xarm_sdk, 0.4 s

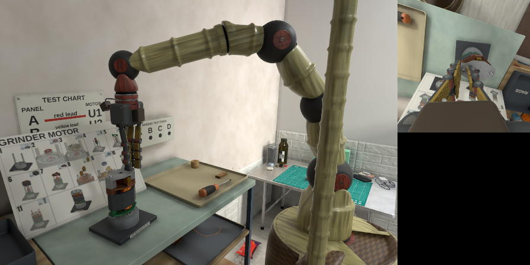R 410 481 189, 0 0 -100, -46 89 0, 15. Camera -244 781 440, 74 -64 -22, -65 -76 0
arm.set_servo_cartesian([410.5, 481.3, 189.4, -179.9, 0.0, -152.6])
arm.set_gripper_position(100)

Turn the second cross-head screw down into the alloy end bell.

arm.set_servo_cartesian([410.6, 479.8, 188.5, -179.9, -0.1, -141.2])
arm.set_gripper_position(0)
